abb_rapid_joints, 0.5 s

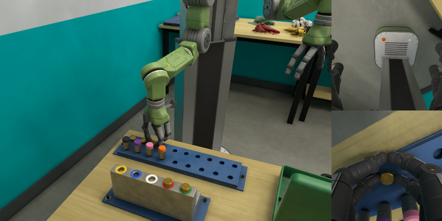R joints 54 -24 12 100 146 107 72, 220 -386 33, -1 1 -100, 94 34 0, 0, tips 18 -5 146, 18 8 146, -18 17 146, -18 -17 146. L joints -18 -46 87 74 114 154 -138, 374 103 283, 0 0 -100, 0 -100 0, 126, tips 18 74 147, 18 -74 147, -18 -74 147, -18 74 147. Torso joints 791. Base. Camera 904 -634 595, -79 33 -51, 39 92 -1
T_ROB_R: MoveAbsJ [53.6,-23.8,12.0,99.7,145.9,107.3,72.1], vmax, fine, tool0;
T_ROB_R: g_MoveTo 0.0;
T_ROB_R: Set_thumb [18.4,-5.2,145.8];
T_ROB_R: Set_index [18.4,7.6,146.0];
T_ROB_R: Set_middle [-18.4,17.4,146.1];
T_ROB_R: Set_ring [-18.4,-17.3,146.3];
T_ROB_L: MoveAbsJ [-17.8,-46.0,87.2,73.9,114.5,154.3,-137.7], vmax, fine, tool0;
T_ROB_L: g_MoveTo 126.1;
T_ROB_L: Set_thumb [18.4,74.0,146.6];
T_ROB_L: Set_index [18.4,-74.1,146.5];
T_ROB_L: Set_middle [-18.4,-74.1,146.5];
T_ROB_L: Set_ring [-18.4,74.1,146.5];
Set_torso [791.2];
Set_base [0.0,0.0,0.0];

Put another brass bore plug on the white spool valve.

T_ROB_R: MoveAbsJ [53.6,-26.3,16.0,104.2,141.4,116.0,67.7], vmax, fine, tool0;
T_ROB_R: Set_thumb [18.4,-2.6,144.5];
T_ROB_R: Set_index [18.4,3.4,144.9];
T_ROB_R: Set_middle [-18.4,13.4,145.4];
T_ROB_R: Set_ring [-18.4,-13.0,145.3];
Set_base [0.1,0.0,0.0];
